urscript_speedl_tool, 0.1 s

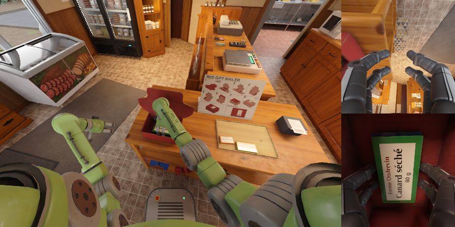R -54 715 422, -1 100 0, -22 0 -97, 80, tips 19 -48 146, 18 48 147, -18 48 147, -18 -47 147. L -379 602 368, 15 87 47, -97 5 23, 30, tips 18 23 147, 18 -23 147, -18 -23 147, -18 23 147. Base. Head 0 52. Camera 1602, 0 79 62, 100 0 0

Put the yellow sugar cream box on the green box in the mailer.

speedl(in_tool([0.000, 0.000, 0.000, 0.00, 0.00, 0.00]), a=5) # right
rq_move(76) # right
set_thumb([0.000, 0.000, 0.000]) # right
set_index([0.000, 0.000, 0.000]) # right
set_middle([0.000, 0.000, 0.000]) # right
set_ring([0.000, 0.000, 0.000]) # right
speedl(in_tool([0.000, 0.000, 0.000, 0.00, 0.00, 0.00]), a=5) # left
rq_move(195) # left
set_thumb([0.000, 0.000, 0.000]) # left
set_index([0.000, 0.000, 0.000]) # left
set_middle([0.000, 0.000, 0.000]) # left
set_ring([0.000, 0.000, 0.000]) # left
set_base([0.000, 0.000, 0.00])
set_head([0.00, 0.00])
